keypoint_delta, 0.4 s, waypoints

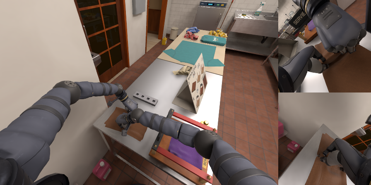R -106 678 357, 0 100 0, -88 0 47, 0, tips 14 35 126, 17 49 125, 6 45 63, -10 43 56, -22 42 51. L -54 679 454, 0 100 0, -88 0 48, 0, tips 15 -38 125, 17 -52 126, 7 -45 63, -10 -43 56, -22 -42 51. Base. Head 14 45. Camera 695, 0 71 71, 100 0 0

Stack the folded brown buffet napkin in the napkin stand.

R500502500505500498497500502t503526490i504478490m500500500r500500499l500500500 L493495504491503507531498484t500518499i498479499m500502509r500502506l500502505 B500500500
